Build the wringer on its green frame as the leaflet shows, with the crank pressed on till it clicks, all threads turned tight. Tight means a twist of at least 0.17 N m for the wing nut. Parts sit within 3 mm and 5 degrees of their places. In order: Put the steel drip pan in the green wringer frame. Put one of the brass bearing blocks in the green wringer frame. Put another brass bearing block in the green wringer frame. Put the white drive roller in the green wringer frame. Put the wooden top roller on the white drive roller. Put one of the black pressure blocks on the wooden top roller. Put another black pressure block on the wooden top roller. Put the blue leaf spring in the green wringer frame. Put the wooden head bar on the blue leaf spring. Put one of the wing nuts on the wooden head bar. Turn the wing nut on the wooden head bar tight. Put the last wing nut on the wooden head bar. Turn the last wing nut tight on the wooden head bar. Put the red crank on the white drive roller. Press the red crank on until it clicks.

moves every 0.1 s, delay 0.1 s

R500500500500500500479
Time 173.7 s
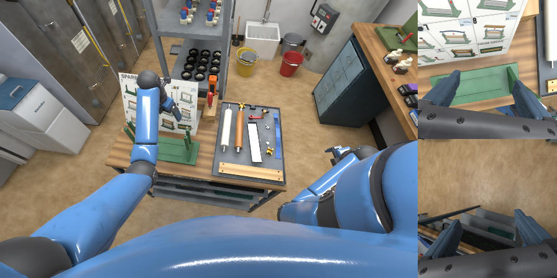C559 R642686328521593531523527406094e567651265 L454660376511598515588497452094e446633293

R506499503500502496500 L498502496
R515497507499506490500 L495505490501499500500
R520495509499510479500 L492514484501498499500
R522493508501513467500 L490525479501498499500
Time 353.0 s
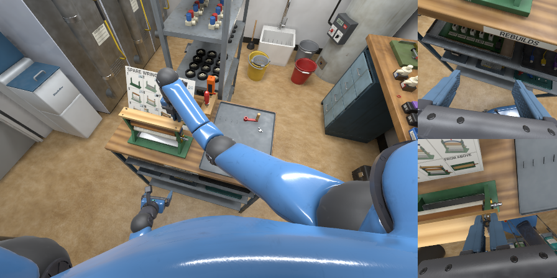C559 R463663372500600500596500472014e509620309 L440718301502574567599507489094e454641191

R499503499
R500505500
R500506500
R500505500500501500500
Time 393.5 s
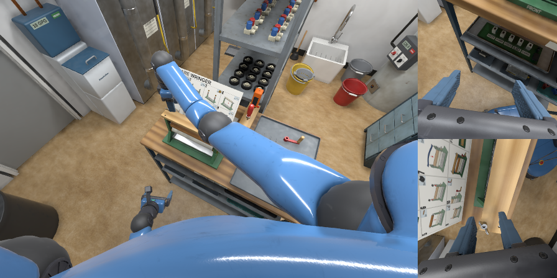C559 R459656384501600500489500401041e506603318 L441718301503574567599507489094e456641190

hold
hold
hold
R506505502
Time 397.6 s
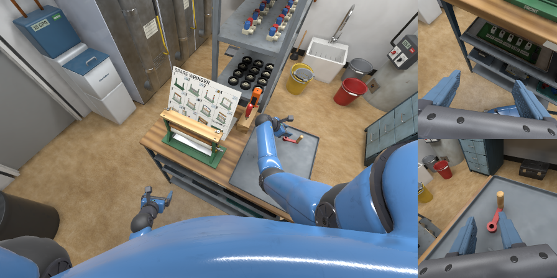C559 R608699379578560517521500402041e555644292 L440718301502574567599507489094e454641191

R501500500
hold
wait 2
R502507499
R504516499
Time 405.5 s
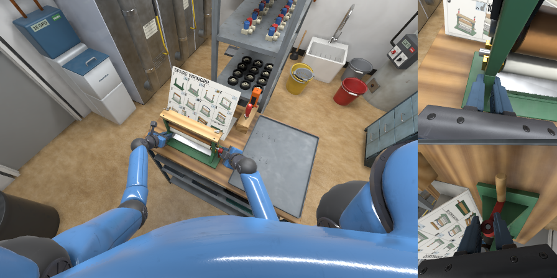C559 R516699348468570564459550424025e555651234 L442709380536564567588500453016e437648266

R487499507
hold
hold
hold
R494499504
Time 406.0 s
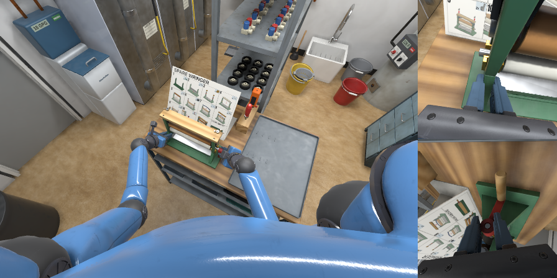C559 R515699348469571563458550424025e555651235 L442709380536564567588500453016e437648266

R497499502
R501499499
R504499498
hold
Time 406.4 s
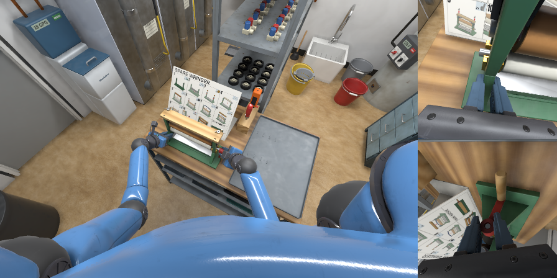C559 R517699348467570564459550424025e556651233 L444709380536564567588500452016e438648265

R502499498
hold
hold
R500499499500500500513
hold
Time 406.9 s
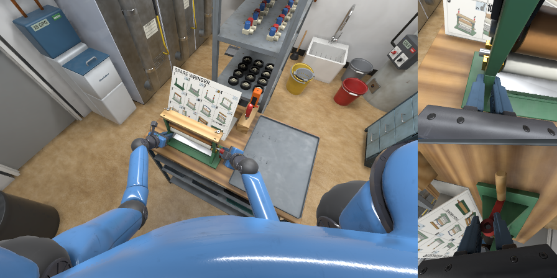C559 R518699347467570564459550424025e556651232 L443708380536564567588500452016e438648265

hold
hold
hold
hold
R501500499
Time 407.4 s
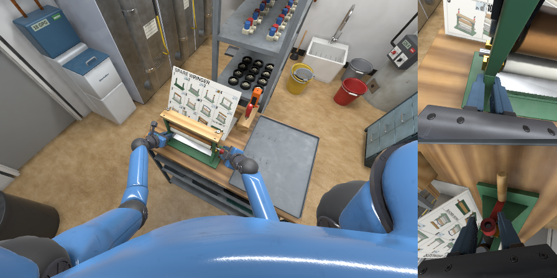C559 R518699347467570564459550424038e556650232 L443709380537564567588500452016e438648265

R504500498
R507499496
R509499494 L500499499500500500500
R509499494
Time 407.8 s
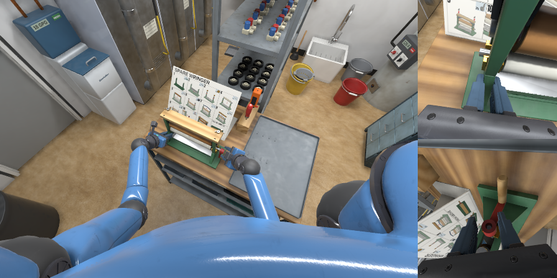C559 R520699346467570564459550424038e555650231 L443708380537564567588500452016e438648265

R505498496
hold
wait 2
R500500500500500500462
hold
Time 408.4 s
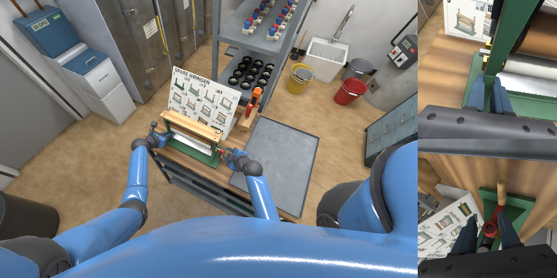C559 R522698345467570564459550424038e555650229 L443708380537564567588500452016e438648265

hold
hold
hold
hold
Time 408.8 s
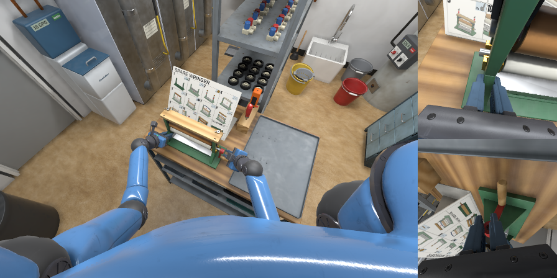C559 R522698345467570564459550424007e555650229 L443708380537564567588500452016e438648265

hold
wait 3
R499500500
R497500501
R495499502
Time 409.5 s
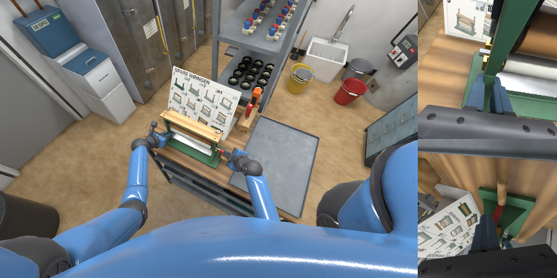C559 R521699345467570564459550424000e555650230 L443708380537564567588500452016e438648265

R494499503
R494500503
R494500503
R492500504
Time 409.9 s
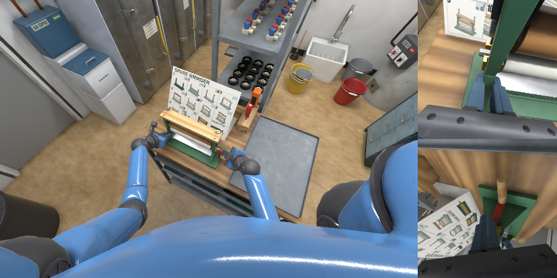C559 R519698346468570564458550424000e555650231 L443709380536564568588500453016e437648266

R490500505
R488500506
R485500508
R485500508
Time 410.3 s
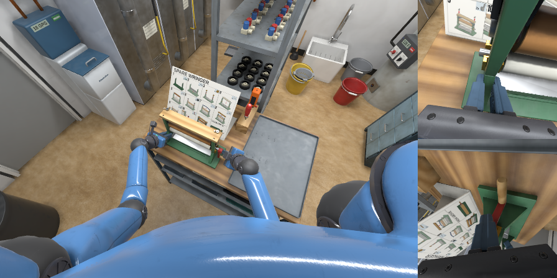C559 R518698347469571564458550424000e555650232 L442709380536564568588500453016e436648266

hold
R485500509
hold
hold
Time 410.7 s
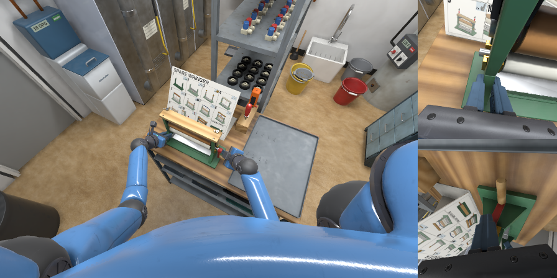C559 R518698347469571563458550424000e555650233 L441709380536564568588500453016e436648266

R489500507
R493500505
R497500502
R500500500
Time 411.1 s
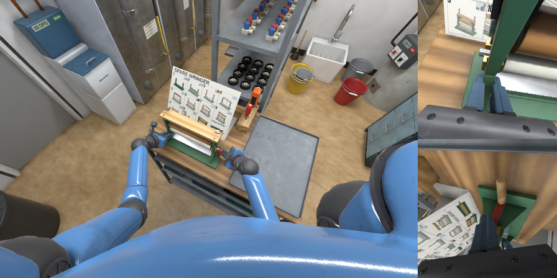C559 R519698346468571563458550424000e555650232 L443708380536564568588500453016e437648266

R504500498
R507500496
R505499497
hold
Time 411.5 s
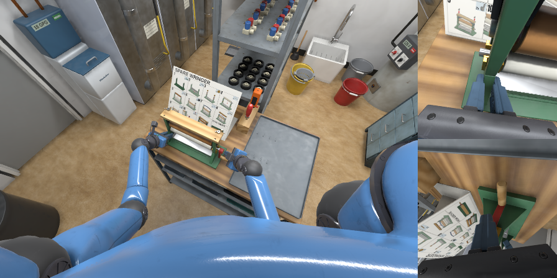C559 R521698345467570564459550424000e555650229 L443708380537564567588500452016e438648265

hold
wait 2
R501500499
hold
R501500499
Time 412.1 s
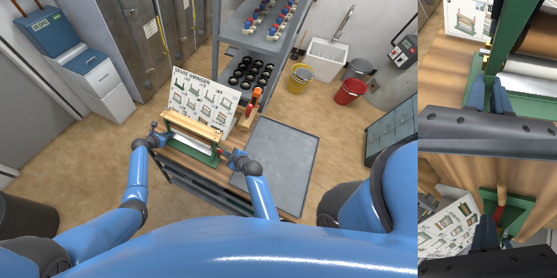C559 R522698345467570564459550424000e555650229 L443708380537564567588500452016e438648265

hold
hold
R500499499
R500499499500500500538
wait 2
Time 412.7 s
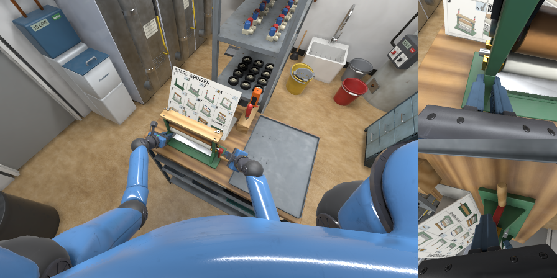C559 R522698345467570564459550424000e555650229 L443708380537564567588500452016e438648265

hold
hold
hold
hold
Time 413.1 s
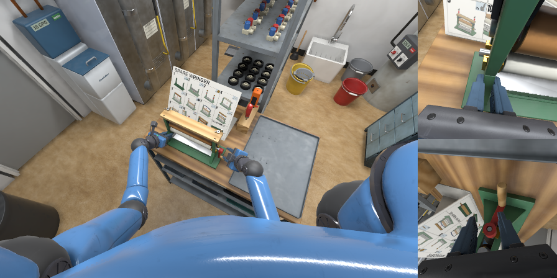C559 R522698345467570564459550424038e555650229 L443708380537564567588500452016e438648265

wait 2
R497498500
R494496500
R493495501
R493495501
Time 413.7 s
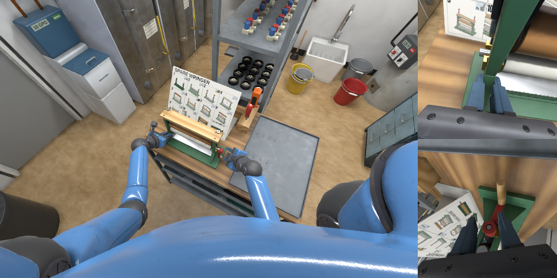C559 R520697345467570564459550424038e556650230 L443708380537564567588500452016e438648265

R495499502
R496503504
R497505505
R498505504
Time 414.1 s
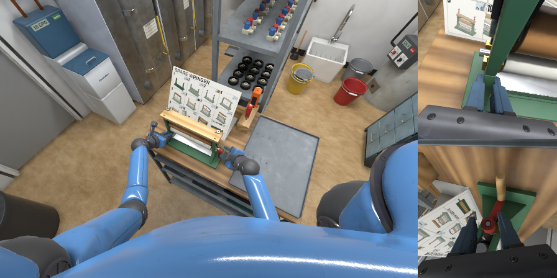C559 R518698346467570564459550424038e556650232 L443708380537564567588500452016e438648265

hold
R500500500
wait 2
R500500500500500500462
hold
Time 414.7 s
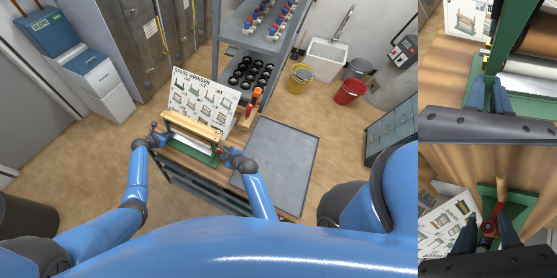C559 R518699347467570564459550424038e556651233 L443708380537564567588500452016e438648265

hold
hold
hold
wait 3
R503499498
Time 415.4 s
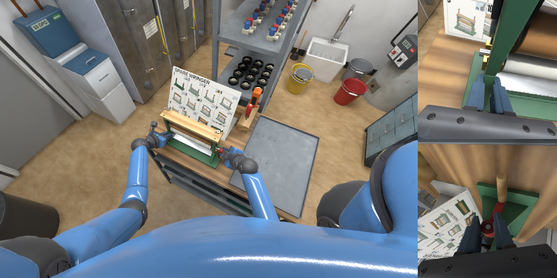C559 R518699347467570564459550424025e556651233 L443708380537564567588500452016e438648265

R505499496
hold
R503499498
R502499498
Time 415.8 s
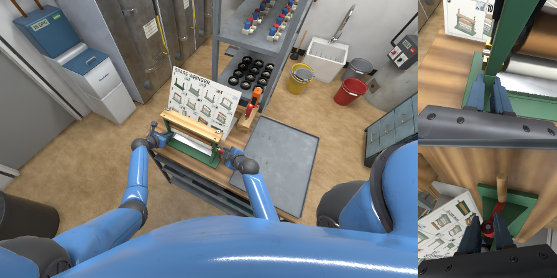C559 R519699347467570564459550424025e556650232 L443708380537564567588500452016e438648265

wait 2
R499499499
R497499500
R497499501
hold
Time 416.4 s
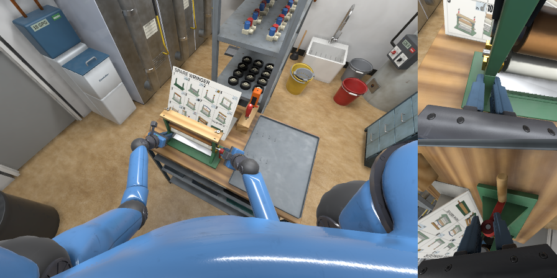C559 R518699347467570564459550424025e555650232 L443708380537564567588500452016e438648265

hold
R498499500500500500517 L501500499500500500520
hold
hold
hold
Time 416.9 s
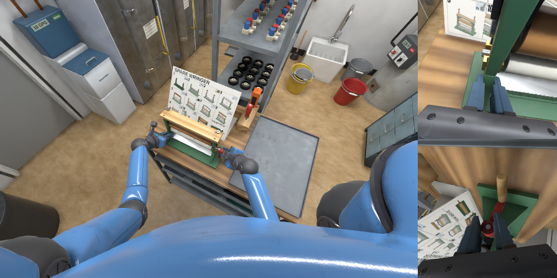C559 R518699347467570564459550424026e555650232 L443708380536564567588500453016e438648265

R499500500
hold
R501498499 L500498499
R504492493 L497494494
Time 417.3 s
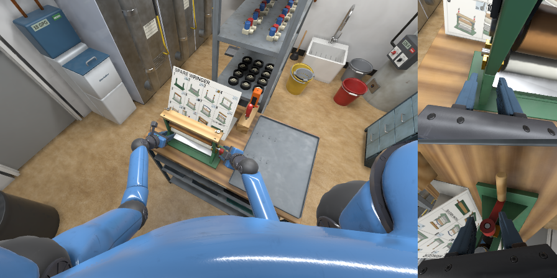C559 R518699347467570563459550424042e556650232 L443708380537564567588500452036e438648265

R508485485 L494489489
R511476477 L491484482
R513471473 L488479478
R513473475 L487477475
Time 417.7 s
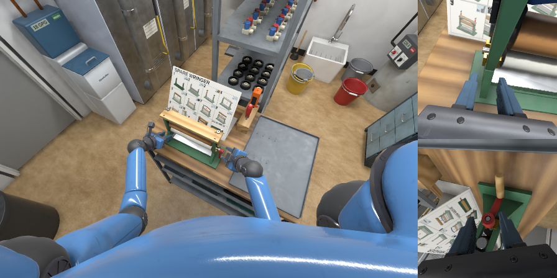C559 R522691339467570563459550424042e556647222 L440703373536564567588500453036e439650256

R510478480 L487477476
R505488490 L489481481
L492486486
R500500502 L496493493
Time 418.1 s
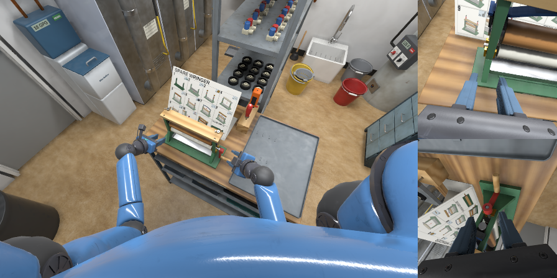C559 R525683333467570564459550424042e556645217 L435694364536564568588500453036e440652249

hold
L500499500
hold
hold
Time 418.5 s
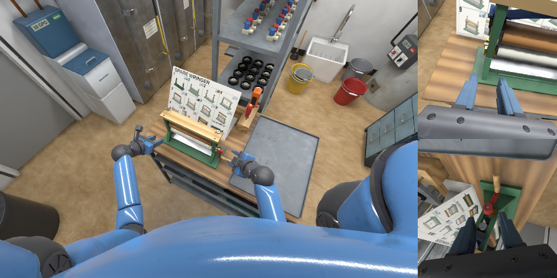C559 R525683333467570563459550424042e556645216 L434692363537564567588500452036e440652248

hold
hold
hold
hold
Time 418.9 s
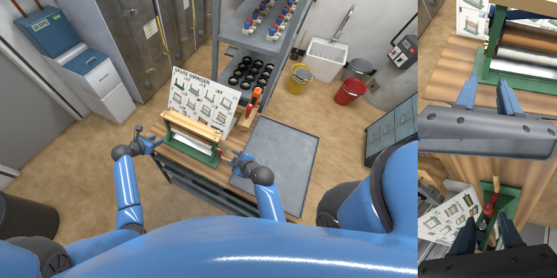C559 R525683333467570563459550424042e556645217 L434692363537564567588500452036e440652248

L500500500
hold
hold
hold
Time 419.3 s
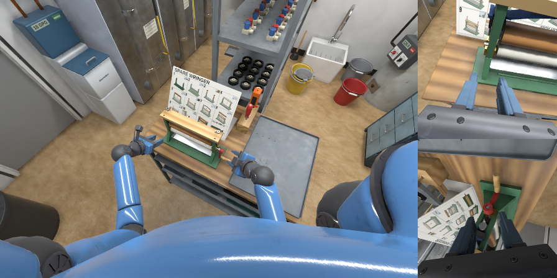C559 R525683333467570563459550424042e556645217 L434692363537564567588500452036e440652248

hold
hold
hold
hold
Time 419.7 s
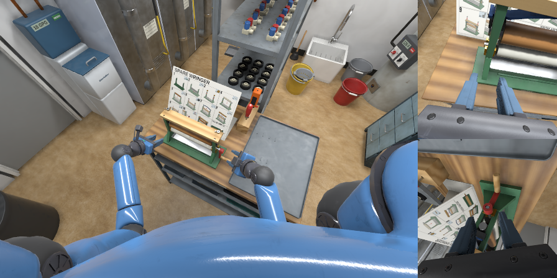C559 R525683333467570563459550424042e556645217 L434692363537564567588500452036e440652248

done
